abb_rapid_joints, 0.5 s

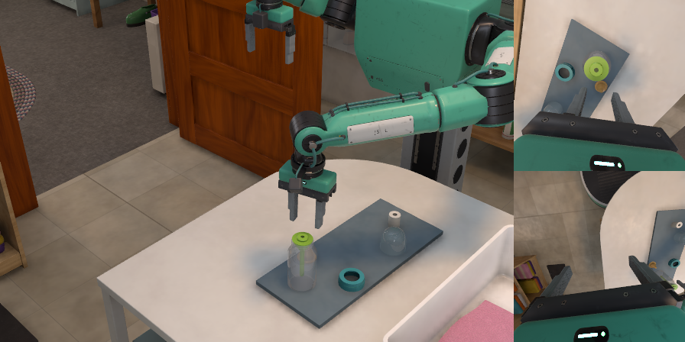R joints 124 49 -96 117 -61 98 -111, 456 -206 358, 0 0 -100, 0 100 0, 110. L joints 99 19 -105 66 102 -82 56, 731 113 160, 1 0 -100, 19 -98 1, 48. Torso joints 537. Base. Camera 1698 809 1065, -63 -54 -55, -64 77 -2
T_ROB_R: MoveAbsJ [123.6,49.0,-95.6,116.7,-61.5,97.8,-111.4], vmax, fine, tool0;
T_ROB_R: g_MoveTo 110.0;
T_ROB_L: MoveAbsJ [98.9,18.8,-104.5,65.6,102.2,-82.3,56.1], vmax, fine, tool0;
T_ROB_L: g_MoveTo 48.1;
Set_torso [537.0];
Set_base [0.0,0.0,0.0];

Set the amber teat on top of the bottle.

T_ROB_R: MoveAbsJ [123.5,49.1,-95.6,116.8,-61.6,97.7,-111.4], vmax, fine, tool0;
T_ROB_L: MoveAbsJ [94.9,19.8,-107.4,74.0,98.9,-75.4,79.8], vmax, fine, tool0;
Set_torso [537.9];
Set_base [0.2,0.0,0.0];
